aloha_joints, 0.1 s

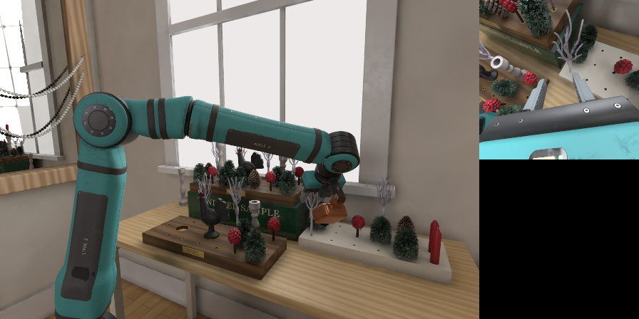R joints 49 7 97 44 83 77, 602 -390 201, 49 49 -72, 71 -70 0, 51. Camera -162 -693 445, 78 60 -15, 61 -79 -2
[0.857, 0.117, 1.700, 0.768, 1.444, 1.343, 0.46]

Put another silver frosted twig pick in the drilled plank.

[0.832, 0.167, 1.678, 0.781, 1.403, 1.342, 0.46]
